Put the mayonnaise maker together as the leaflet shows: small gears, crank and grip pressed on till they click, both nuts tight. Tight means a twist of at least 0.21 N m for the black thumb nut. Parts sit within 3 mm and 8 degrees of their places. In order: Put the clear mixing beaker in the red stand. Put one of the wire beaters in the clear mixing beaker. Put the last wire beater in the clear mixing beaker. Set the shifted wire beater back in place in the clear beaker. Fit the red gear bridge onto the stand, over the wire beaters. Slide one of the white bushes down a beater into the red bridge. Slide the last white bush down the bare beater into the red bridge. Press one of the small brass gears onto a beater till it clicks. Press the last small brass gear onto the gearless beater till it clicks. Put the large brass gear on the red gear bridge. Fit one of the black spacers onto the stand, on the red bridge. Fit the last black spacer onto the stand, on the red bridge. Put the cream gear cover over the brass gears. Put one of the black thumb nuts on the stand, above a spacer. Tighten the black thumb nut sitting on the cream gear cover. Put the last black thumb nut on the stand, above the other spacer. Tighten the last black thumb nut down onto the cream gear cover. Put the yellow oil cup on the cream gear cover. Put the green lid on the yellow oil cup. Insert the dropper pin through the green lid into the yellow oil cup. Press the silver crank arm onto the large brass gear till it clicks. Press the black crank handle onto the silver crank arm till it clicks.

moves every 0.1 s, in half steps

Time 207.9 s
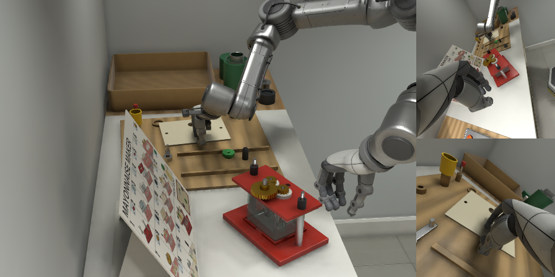C528 R490723656493599508476490597009t517532623i518568624m507547575r489543567e551639691 L563665491500600499560499420014t516465634i525434635m506434635r489434631e659638460

Rt504535483m500500497r500500497
Rt504534483m500500497r500501497
Rt504534483m500500497r500501497
Rt504534483m500500497r500501497
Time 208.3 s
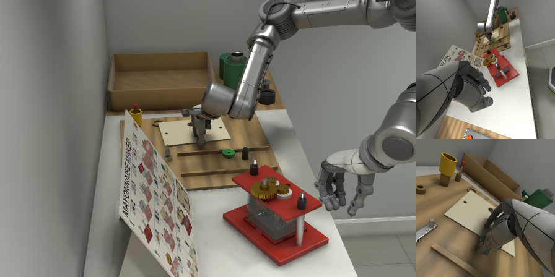C528 R490723656493599508477490597009t517533623i519569624m507547571r489544563e551639691 L563665491500600499560499420014t516465634i525434635m506434635r489434631e659638460

Rt504535483m500501497r500501498
Rt504535483
Rt504534483r500502499
R504490502t504534482m500501499
